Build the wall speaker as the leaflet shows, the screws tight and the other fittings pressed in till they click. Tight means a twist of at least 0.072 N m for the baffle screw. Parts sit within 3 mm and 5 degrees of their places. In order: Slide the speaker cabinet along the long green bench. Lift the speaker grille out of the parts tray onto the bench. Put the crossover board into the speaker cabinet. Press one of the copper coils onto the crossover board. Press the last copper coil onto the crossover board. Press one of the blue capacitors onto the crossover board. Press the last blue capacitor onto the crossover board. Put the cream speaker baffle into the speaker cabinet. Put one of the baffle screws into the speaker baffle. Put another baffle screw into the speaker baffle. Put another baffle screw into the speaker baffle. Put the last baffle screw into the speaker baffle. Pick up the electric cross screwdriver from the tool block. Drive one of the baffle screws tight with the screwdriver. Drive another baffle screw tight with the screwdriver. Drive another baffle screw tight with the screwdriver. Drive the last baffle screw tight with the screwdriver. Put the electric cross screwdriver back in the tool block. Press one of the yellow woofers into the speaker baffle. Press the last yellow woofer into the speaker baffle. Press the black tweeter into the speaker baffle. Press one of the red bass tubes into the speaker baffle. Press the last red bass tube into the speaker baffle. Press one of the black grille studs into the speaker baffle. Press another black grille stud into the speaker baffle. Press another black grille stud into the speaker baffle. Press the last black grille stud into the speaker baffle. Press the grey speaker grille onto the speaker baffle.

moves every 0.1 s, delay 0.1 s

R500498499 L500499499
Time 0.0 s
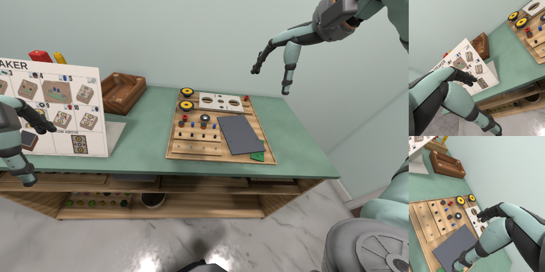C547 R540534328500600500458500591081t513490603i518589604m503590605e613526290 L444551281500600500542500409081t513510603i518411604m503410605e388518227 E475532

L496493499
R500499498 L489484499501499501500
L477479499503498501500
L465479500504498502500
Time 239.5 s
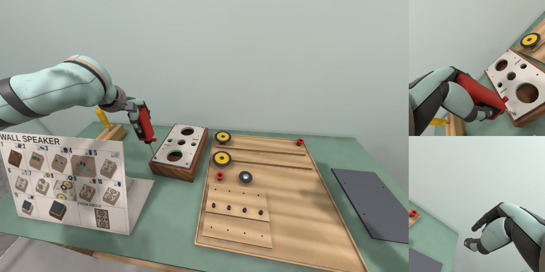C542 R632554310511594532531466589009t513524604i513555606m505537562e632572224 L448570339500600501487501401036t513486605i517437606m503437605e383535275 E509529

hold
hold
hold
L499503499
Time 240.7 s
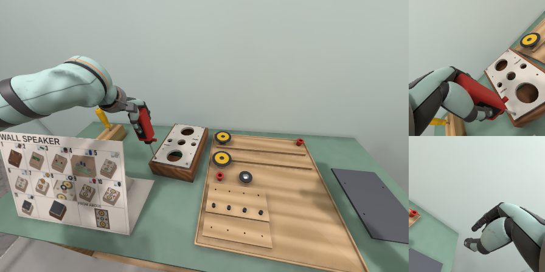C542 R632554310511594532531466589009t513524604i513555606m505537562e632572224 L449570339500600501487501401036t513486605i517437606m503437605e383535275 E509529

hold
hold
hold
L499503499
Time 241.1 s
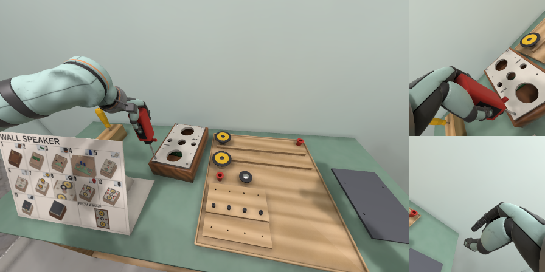C542 R632554310511594532531466589009t513524604i513555606m505537562e632572224 L449570339500600501487501401036t513486605i517437606m503437605e383535275 E509529

hold
hold
hold
Lt500473493m500512496
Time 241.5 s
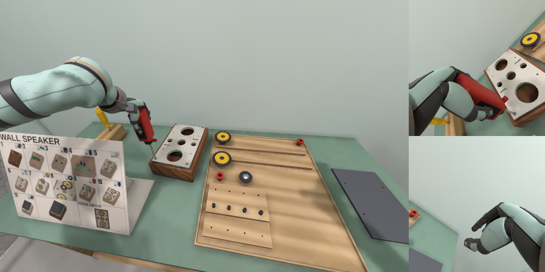C543 R632554310511594532531466589009t513524604i513555606m505537562e632572224 L448570339500600501487501401036t514486605i517437606m503437605e383535275 E509529

hold
L500503499
Lt496473492
hold
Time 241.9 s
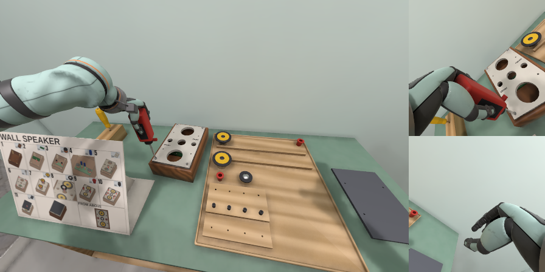C542 R632554310511594532531466589009t513524604i513555606m505537562e632572224 L448570339500600501488501401035t518486605i516437605m502439605e383535275 E509529

Lt491473492i502518495
hold
Lt488473492m502509497
hold
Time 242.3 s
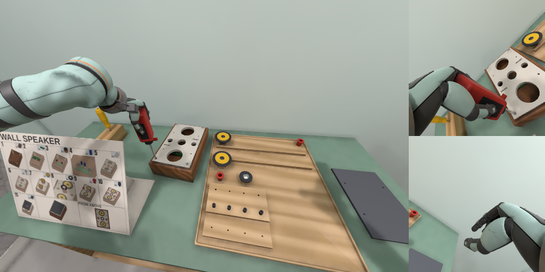C542 R632554310511594532531466589009t513524604i513555606m505537562e632572224 L448570339500600501489501401035t520486604i515437605m502440604e383535275 E509529

hold
L500501499t487473492
L500499499
Lt485473492
L500499499
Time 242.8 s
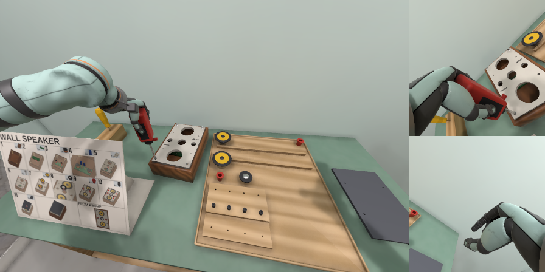C543 R632554310511594532531466589009t513524604i513555606m505537562e632572223 L448570339500600500489500401035t519486605i515436605m502440604e383535275 E509529

L500499499500498500500
L500499499500494500500
L500499500500493499500
L500499500500492499500
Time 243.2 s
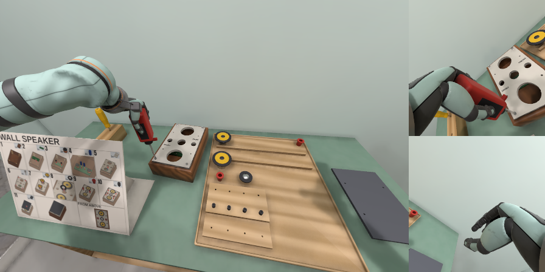C543 R632554310511594532531466589009t513524604i513555606m505537562e632572223 L448570339500600500497500400036t516486605i516437605m503439605e384535276 E509529

L500499499500492500500
L499499499500492501500
L499499500500491500500
L499499500500491500500i501517496m501512496
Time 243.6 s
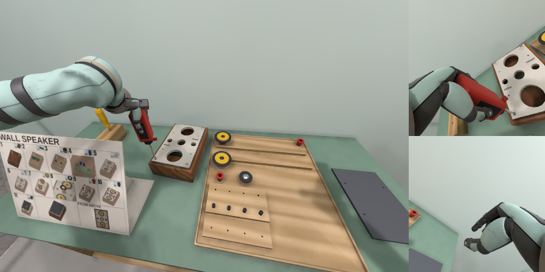C543 R632554310511594532531466589009t513524604i513555606m505537562e632572223 L448570339500600500512500401036t511486604i517437605m503437605e385534278 E509529

L499499499500491501500
L498499499500492501500
L498498499500496500500t497474492
L499497499499499500500
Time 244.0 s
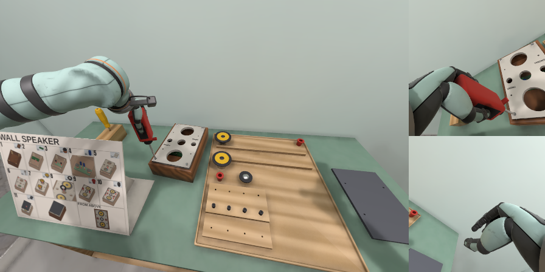C543 R632554310511594532531466589009t513524604i513555606m505537562e632572223 L448570339500600501525501403036t507485604i519437605m504436605e388533280 E509529

L499495499t500475493i499516496
L499493498
L499491498
L500490498t501474493m500514495
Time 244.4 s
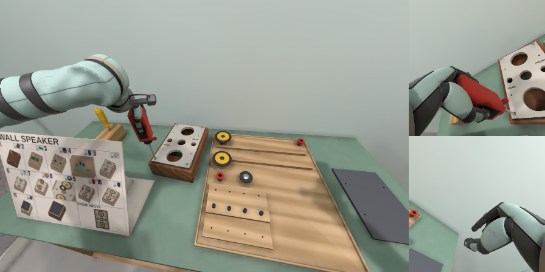C543 R632554310511594532531466589009t513524604i513555606m505537562e632572222 L448570339501600500526500403036t508485604i519437605m504436605e388533280 E509529

L500491498
L500496498t505474493
hold
Lt507474493
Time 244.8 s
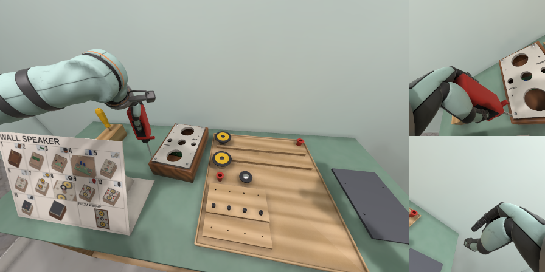C543 R632554310511594532531466589009t513524604i513555606m505537562e632572223 L448568339500600500525500403036t506485604i519438605m505436605e388532280 E509529

hold
hold
Lt506474493
L499498498
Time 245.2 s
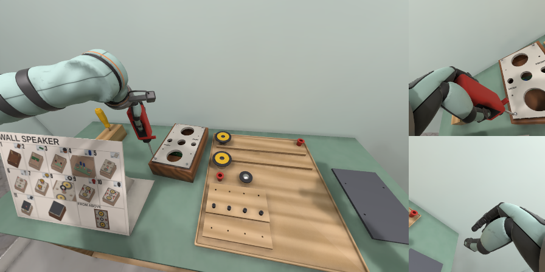C543 R632554310511594532531466589009t513524604i513555606m505537562e632572223 L448568339500600500525500403036t509485604i519438605m505436605e388532280 E509529

hold
hold
hold
L503489498501502500500
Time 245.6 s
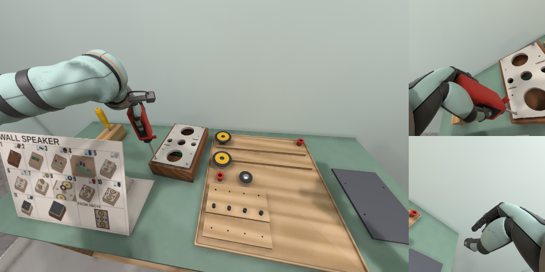C543 R632554310511594532531466589009t513524604i513555606m505537562e632572223 L448568339500600500525500403036t511486604i519437605m505436605e388532280 E509529

L507482497501506500500t505473492i498516496
L512483495500511500500
L517487493500515500500
L519490493500517500500
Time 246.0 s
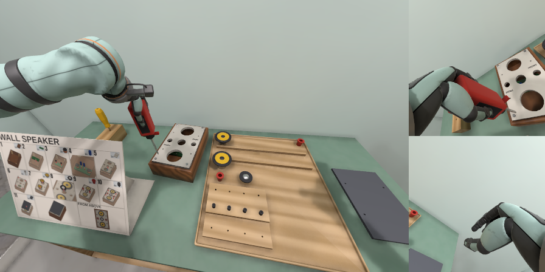C543 R632554310511594532531466589009t513524604i513555606m505537562e632572223 L453562338500600500513500401036t513486604i518437605m504437605e389531281 E509529

L520493493500517500500
L520495493500517500500
L520495493500518500500
L519496492500518500500e505502505
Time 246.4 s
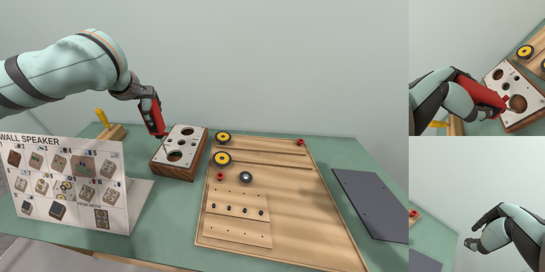C543 R632554310511594532531466589009t513524604i513555606m505537562e632572223 L462560335500600500486500401036t514486604i518437605m504437605e391532283 E509529

L520497492500517499500
L520498493500517499500
L519499493500518500500
L519500493500517500500
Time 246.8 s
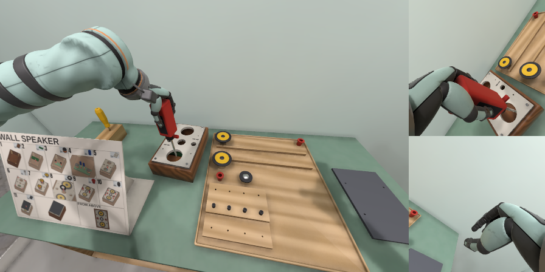C543 R632553310511594532531466589009t513524604i513555606m505537562e632572223 L471560333500600500460500408036t514486604i518437605m504437605e393533285 E509529

L518502493500516500500
L515507494500513500500
L510510496500509499500
L504506497
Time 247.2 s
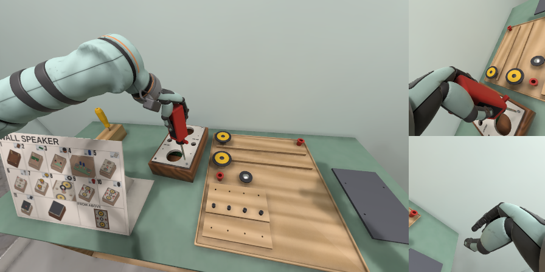C543 R632554310511594532531466589009t513524604i513555606m505537562e632572223 L479563330500600500440500420036t514486604i518437605m504437605e396536289 E509529

L500500498500501500500
hold
hold
L501502499501500502500
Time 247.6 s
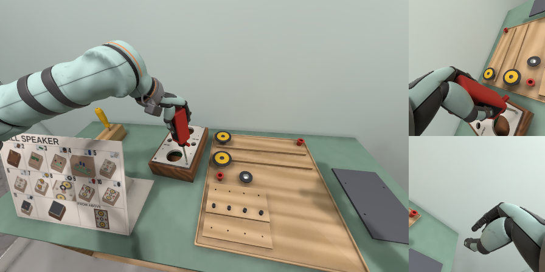C543 R632553310511594532531466589009t513524604i513555606m505537562e632572223 L479565330500600500439500421036t514486604i518437605m504437605e396538289 E509529

L503506500502500503500
L502503500501500502500
L500499499
hold
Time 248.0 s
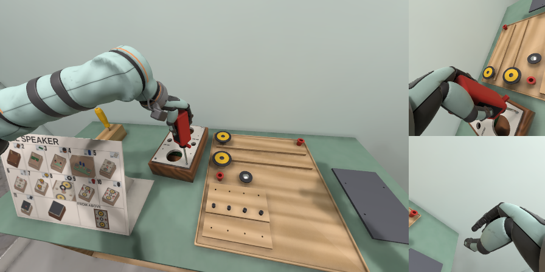C543 R632554310511594532531466589009t513524604i513555606m505537562e632572223 L480567330497600501439499421036t514486604i518437605m504437605e397539290 E509529

hold
hold
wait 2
L499498500t501473493
hold
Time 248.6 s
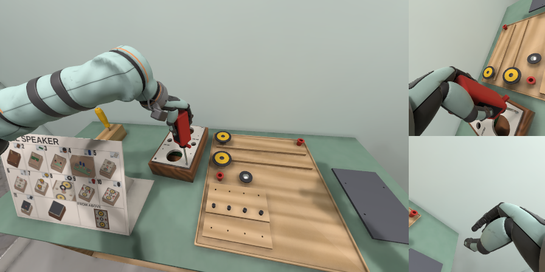C543 R632554310511594532531466589009t513524604i513555606m505537562e632572223 L480567331497600501439499421036t514486604i518437605m504437605e398539290 E509529

hold
hold
L499498498
L499499499
L499500499
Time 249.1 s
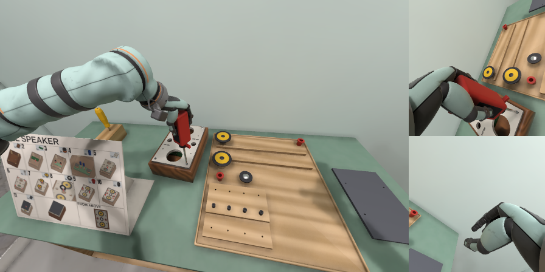C543 R632554310511594532531466589009t513524604i513555606m505537562e632572223 L480567331497600501439499421036t513486605i518437605m504437605e397539291 E509529

L499500499
L499500499
L499501498
L499501498
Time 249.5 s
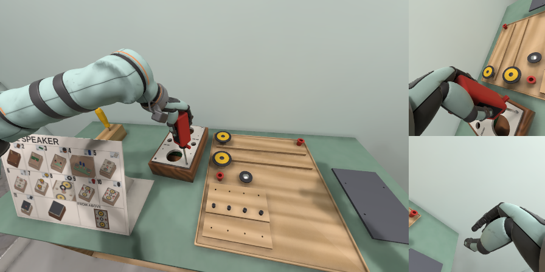C543 R632554310511594532531466589009t513524604i513555606m505537562e632572223 L480568331497600501439499421036t513486605i518437605m504437605e397539291 E509529

L499500499
hold
hold
L499501499
L499502499
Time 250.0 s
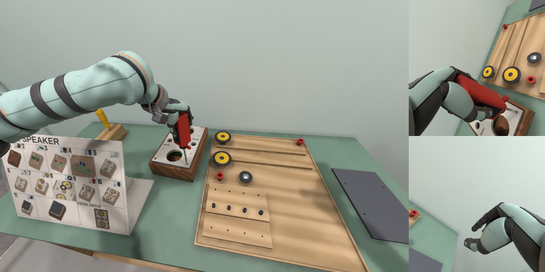C543 R632554310511594532531466589009t513524604i513555606m505537562e632572223 L480569331497600502439499421036t513486604i518437605m504437605e397540291 E509529

L499503499
L499504499
hold
hold
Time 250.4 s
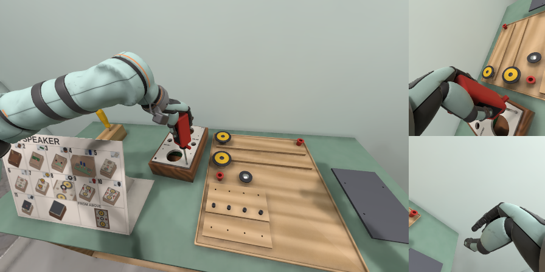C543 R632554310511594532531466589009t513524604i513555606m505537562e632572224 L480569331497600502439499421036t513486604i518437605m504437605e397540291 E509529

hold
hold
hold
hold
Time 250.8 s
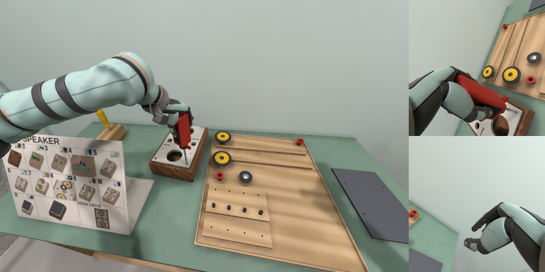C543 R632554310511594532531466589009t513524604i513555606m505537562e632572224 L480569331497600502439499421036t513486604i518437605m504437605e397540291 E509529

hold
Lt503473493m499513496
hold
hold
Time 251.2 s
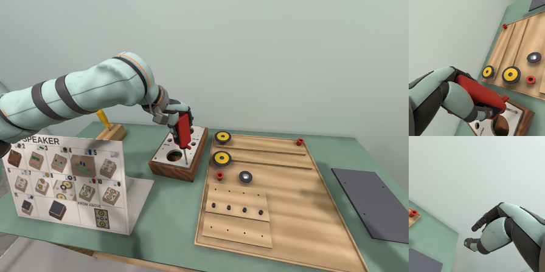C543 R632554310511594532531466589009t513524604i513555606m505537562e632572224 L480569331497600502439499421036t513486604i517437605m503437605e397540291 E509529

hold
L498503500
hold
L499503499
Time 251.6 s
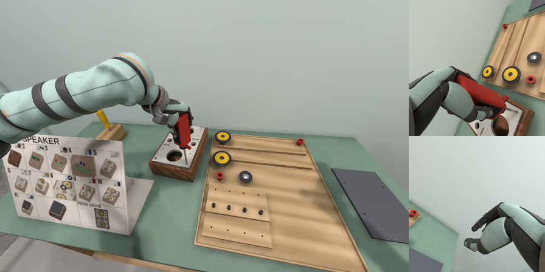C543 R632554310511594532531466589009t513524604i513555606m505537562e632572224 L480569331497600502439499421036t514486604i517437605m503437605e397540291 E509529

hold
hold
hold
hold
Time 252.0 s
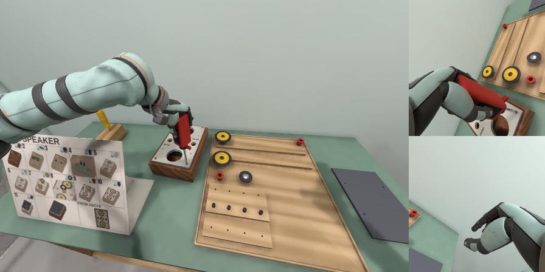C543 R632554310511594532531466589009t513524604i513555606m505537562e632572224 L480569331497600502439499421036t514486604i517437605m503437605e397540291 E509529

L499503499
hold
hold
hold
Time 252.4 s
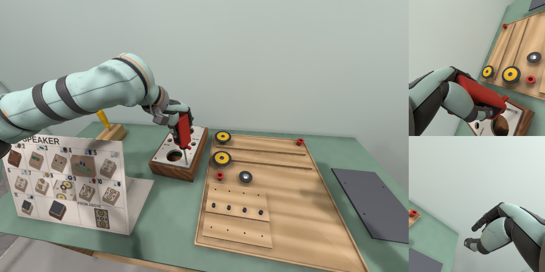C543 R632554310511594532531466589009t513524604i513555606m505537562e632572224 L480569331497600502439499421036t514486604i517437605m502437605e397540291 E509529

L498503500t501473493m501512496
hold
L499503499
hold
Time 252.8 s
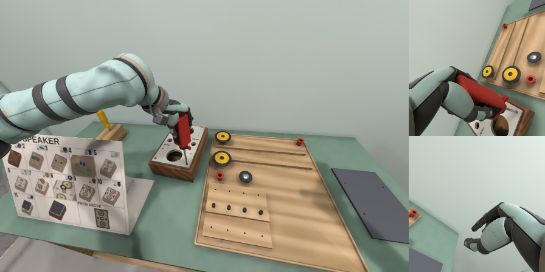C543 R632554310511594532531466589009t513524604i513555606m505537562e632572224 L480570331497600502439499421036t513486604i517437605m503437605e397540291 E509529

hold
hold
hold
L498503499
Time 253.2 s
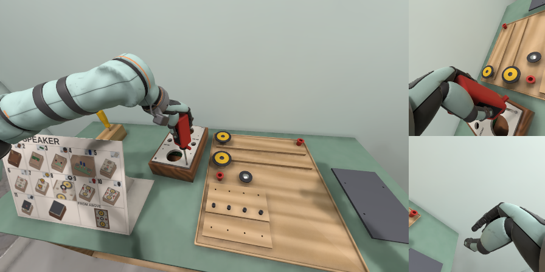C543 R632554310511594532531466589009t513524604i513555606m505537562e632572223 L480570331497600502439499421036t513486604i517437605m503437605e397540291 E509529

hold
hold
L499503500
hold
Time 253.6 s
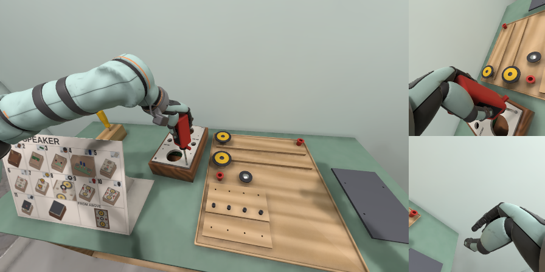C543 R632554310511594532531466589009t513524604i513555606m505537562e632572223 L480570331497600502439499421036t513486604i517437605m503437605e397540291 E509529

hold
hold
hold
L498503499
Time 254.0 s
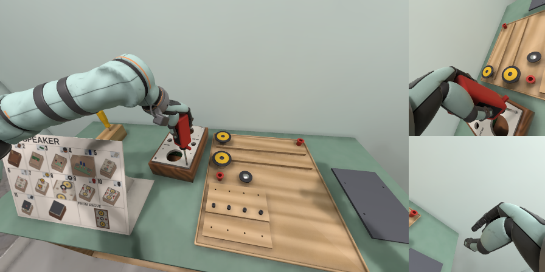C543 R632554310511594532531466589009t513524604i513555606m505537562e632572223 L480570331497600502439499421036t513486604i517437605m503437605e397540291 E509529

hold
hold
hold
L499503499
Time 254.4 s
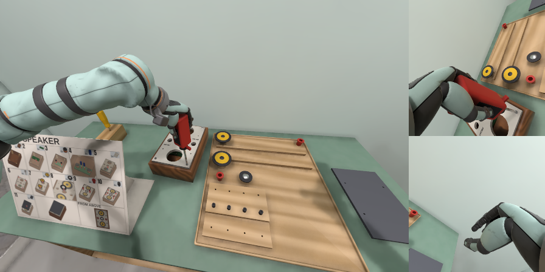C543 R632554310511594532531466589009t513524604i513555606m505537562e632572223 L480570331497600502439499421036t513486604i517437605m503437605e397540291 E509529

hold
hold
Lt500473493
hold
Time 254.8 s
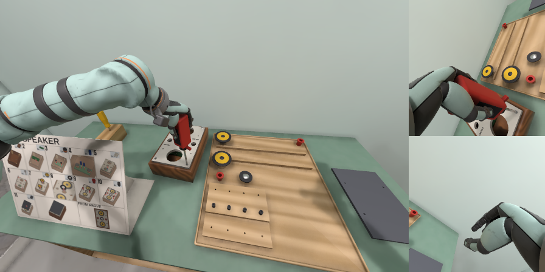C543 R632554310511594532531466589009t513524604i513555606m505537562e632572223 L480570331497600502439499421036t514486604i517437605m503438605e397540291 E509529

hold
hold
L499503499
Lt494473492i501518496
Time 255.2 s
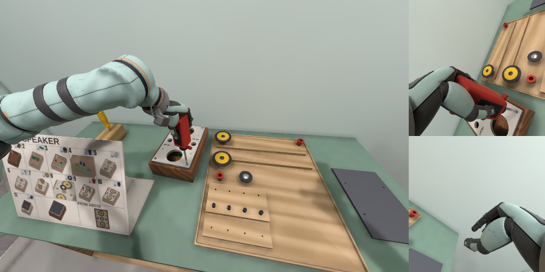C543 R632554310511594532531466589009t513524604i513555606m505537562e632572223 L480570331496600502440499420035t518486605i516437605m502439604e397540291 E509529

L500504498
Lt489473492i502518496
hold
Lt488473492
hold
Lt487473492
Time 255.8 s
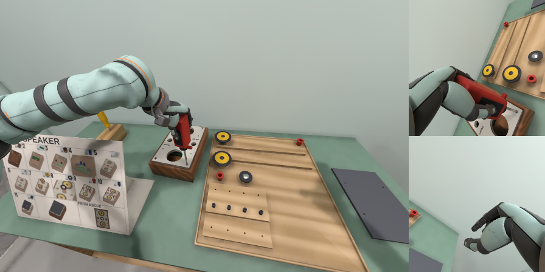C543 R632554310511594532531466589009t513524604i513555606m505537562e632572224 L480570331496600502440499420035t519486604i516437605m502440604e397540291 E509529

hold
Lt486473492
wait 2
L499502499
L499500499
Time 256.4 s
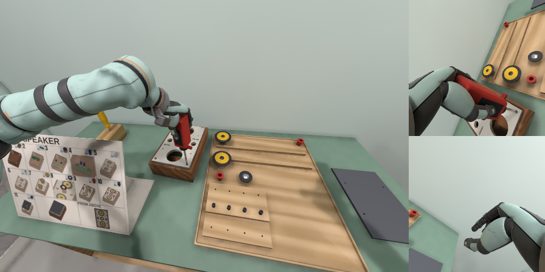C543 R632554310511594532531466589009t513524604i513555606m505537562e632572224 L480570331497600502440499420035t518486604i516437605m502440604e397540291 E509529

L499499499
L499499499500502500500
L499500499500498500500
L499500499500494500500
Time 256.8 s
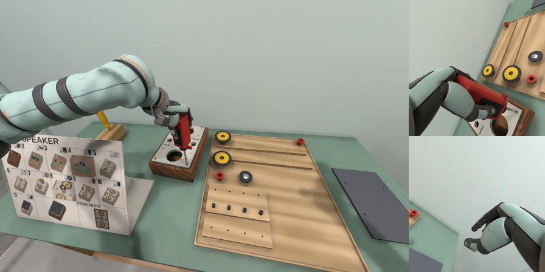C543 R632553310511594532531466589009t513524604i513555606m505537562e632571223 L480570331496600502441499419035t518486604i516437605m502440604e397540291 E509529

L499499499500493500500t487472491i502518496m502510496
L499499500500492500500
L499500500500492501500
L499500499500492501500i500516496
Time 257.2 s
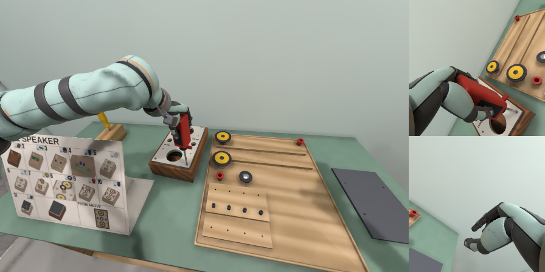C543 R632553310511594532531466589009t513524604i513555606m505537562e632572223 L480570331496600501453499412036t514486604i519437605m504438604e398538291 E509529

L499499499500492500500t490473492
L499499500500492500500
L498498500500495501500
Lt495474493
